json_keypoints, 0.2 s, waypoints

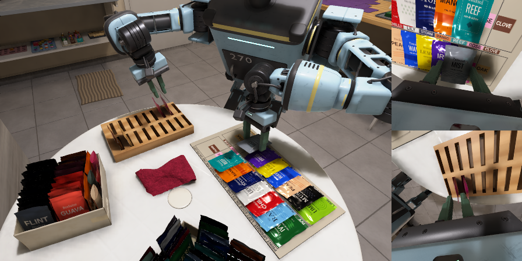R 453 -207 124, -23 12 -97, 85 -46 -26, 19. L 432 143 47, 7 12 -99, -48 -87 -14, 63. Base. Camera 991 267 570, -64 -39 -66, -52 85 0
{"right": {"points": [481.1, -221.4, 240.3, 436.9, -197.7, 129.5, 470.1, -215.9, 119.3]}, "left": {"points": [424.1, 128.6, 165.5, 412.3, 107.1, 40.9, 452.2, 179.5, 52.6]}, "base": [0.0, 0.0, 0.000]}

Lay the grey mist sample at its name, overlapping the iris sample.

{"right": {"points": [480.8, -222.6, 240.3, 436.5, -199.2, 129.5, 469.7, -217.4, 119.3]}, "left": {"points": [424.5, 128.9, 165.8, 413.4, 108.5, 41.4, 451.8, 178.2, 52.5]}, "base": [0.2, 0.1, 0.000]}
